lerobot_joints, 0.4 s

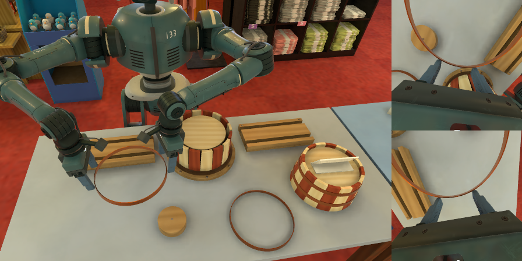R joints 98 48 -98 92 -79 81 -46, 503 -225 158, 1 14 -99, 100 -2 1, 72. L joints 102 16 -104 89 -78 72 -5, 476 -1 156, 5 -13 -99, -96 -27 -1, 71. Torso joints 392. Base. Camera 1036 -8 830, -70 12 -70, 16 99 1
{"right_j1.pos": 98.1, "right_j2.pos": 48.1, "right_j3.pos": -98.4, "right_j4.pos": 92.2, "right_j5.pos": -79.2, "right_j6.pos": 81.3, "right_j7.pos": -45.9, "right_grip.pos": 65, "left_j1.pos": 102.4, "left_j2.pos": 16.5, "left_j3.pos": -103.6, "left_j4.pos": 88.9, "left_j5.pos": -77.7, "left_j6.pos": 72.4, "left_j7.pos": -4.5, "left_grip.pos": 65, "t1.pos": 392.3, "forward.pos": 0.0, "left.pos": 0.0, "turn_left.pos": 0.0}

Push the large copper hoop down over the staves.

{"right_j1.pos": 100.8, "right_j2.pos": 42.8, "right_j3.pos": -99.2, "right_j4.pos": 109.4, "right_j5.pos": -79.7, "right_j6.pos": 75.9, "right_j7.pos": -20.3, "right_grip.pos": 63, "left_j1.pos": 105.7, "left_j2.pos": 34.8, "left_j3.pos": -104.9, "left_j4.pos": 109.0, "left_j5.pos": -78.0, "left_j6.pos": 70.4, "left_j7.pos": -9.3, "left_grip.pos": 64, "t1.pos": 391.6, "forward.pos": 0.0, "left.pos": 0.0, "turn_left.pos": 0.0}
